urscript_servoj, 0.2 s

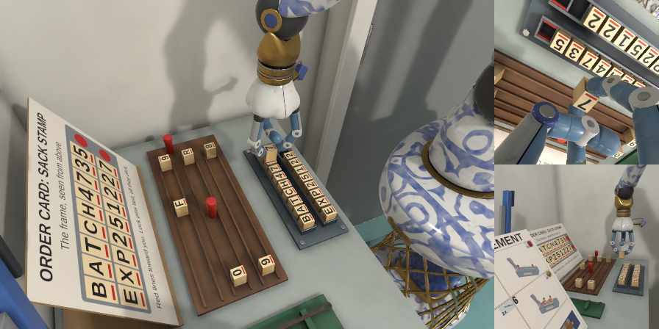R joints -12 22 -50 122 26 44 -143, 385 -187 108, 3 0 -100, 1 100 0, 29, tips 0 29 102, 18 10 146, -16 9 146. Torso joints 550. Base. Camera 627 233 568, -29 -62 -73, -91 42 1
servoj([-0.2162, 0.3883, -0.8691, 2.1370, 0.4513, 0.7754, -2.4992])
rq_move(203)
set_thumb([0.000, 0.029, 0.102])
set_index([0.018, 0.010, 0.146])
set_middle([-0.016, 0.009, 0.146])
set_torso([0.550])
set_base([0.000, 0.000, 0.0000])

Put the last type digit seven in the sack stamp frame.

servoj([-0.1179, 0.3620, -0.8850, 2.2041, 0.4406, 0.7341, -2.6245])
rq_move(230)
set_thumb([0.000, 0.028, 0.102])
set_index([0.011, 0.009, 0.144])
set_middle([-0.010, 0.008, 0.144])
set_base([0.000, 0.000, 0.0001])
